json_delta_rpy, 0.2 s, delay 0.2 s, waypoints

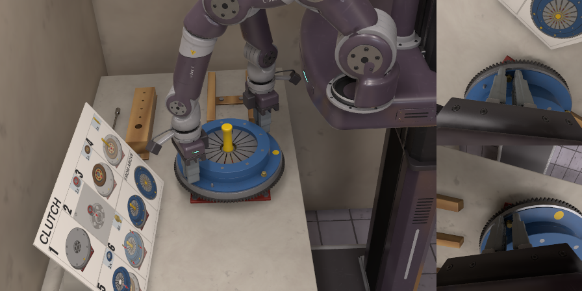R 239 -70 90, -1 0 -100, -41 91 0, 16. L 419 104 90, 0 0 -100, 41 -91 0, 16. Base. Camera 298 1097 1023, 4 -76 -65, -100 0 -6

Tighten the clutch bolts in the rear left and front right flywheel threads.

{"right": {"position": {"x": 4.7, "y": -5.3, "z": 0.1}, "rotation": {"roll": 0.3, "pitch": -0.4, "yaw": 45.4}}, "left": {"position": {"x": -4.3, "y": 4.3, "z": -0.1}, "rotation": {"roll": -0.3, "pitch": 0.1, "yaw": 45.5}}, "base": {"forward": 0.0, "left": -0.4, "turn_left": 0.0}}
